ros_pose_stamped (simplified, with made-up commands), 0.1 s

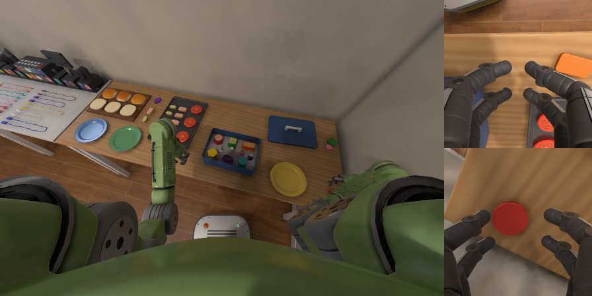R 285 -594 61, 1 1 -100, 94 34 1, 59, tips 18 -38 146, 18 37 146, -18 37 147, -18 -37 146. L 428 217 123, 0 0 -100, 29 96 0, 14, tips 19 15 147, 18 -15 147, -18 -15 147, -18 15 147. Base. Head 0 60. Camera 99 -2 820, 49 0 -87, 0 -100 0
right_pose: {position: {x: 0.2848, y: -0.5940, z: 0.0607}, orientation: {x: -0.576, y: -0.817, z: -0.006, w: 0.000}}
right_gripper: {position: 0.0595}
right_thumb: {thumb_x: 0.0185, thumb_y: -0.0381, thumb_z: 0.1465}
right_index: {index_x: 0.0184, index_y: 0.0373, index_z: 0.1462}
right_middle: {middle_x: -0.0184, middle_y: 0.0373, middle_z: 0.1465}
right_ring: {ring_x: -0.0184, ring_y: -0.0375, ring_z: 0.1465}
left_pose: {position: {x: 0.4284, y: 0.2171, z: 0.1232}, orientation: {x: 0.147, y: 0.989, z: -0.002, w: 0.001}}
left_gripper: {position: 0.0139}
left_thumb: {thumb_x: 0.0186, thumb_y: 0.0147, thumb_z: 0.1467}
left_index: {index_x: 0.0184, index_y: -0.0151, index_z: 0.1468}
left_middle: {middle_x: -0.0184, middle_y: -0.0149, middle_z: 0.1466}
left_ring: {ring_x: -0.0184, ring_y: 0.0149, ring_z: 0.1469}
base: {forward: 0.0000, left: 0.0000, turn_left: 0.000}
head: {pan: 0.001, tilt: 1.052}

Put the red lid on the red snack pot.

right_pose: {position: {x: 0.2766, y: -0.6081, z: 0.0586}, orientation: {x: -0.597, y: -0.802, z: -0.002, w: -0.001}}
right_gripper: {position: 0.0625}
right_thumb: {thumb_x: 0.0185, thumb_y: -0.0395, thumb_z: 0.1465}
right_index: {index_x: 0.0184, index_y: 0.0390, index_z: 0.1462}
right_middle: {middle_x: -0.0184, middle_y: 0.0390, middle_z: 0.1465}
right_ring: {ring_x: -0.0184, ring_y: -0.0393, ring_z: 0.1465}
left_pose: {position: {x: 0.4284, y: 0.2172, z: 0.1231}, orientation: {x: 0.147, y: 0.989, z: -0.002, w: 0.001}}
left_gripper: {position: 0.0140}
left_thumb: {thumb_x: 0.0186, thumb_y: 0.0147, thumb_z: 0.1473}
left_index: {index_x: 0.0184, index_y: -0.0155, index_z: 0.1469}
left_middle: {middle_x: -0.0184, middle_y: -0.0146, middle_z: 0.1468}
left_ring: {ring_x: -0.0184, ring_y: 0.0153, ring_z: 0.1470}
base: {forward: 0.0000, left: -0.0001, turn_left: 0.000}
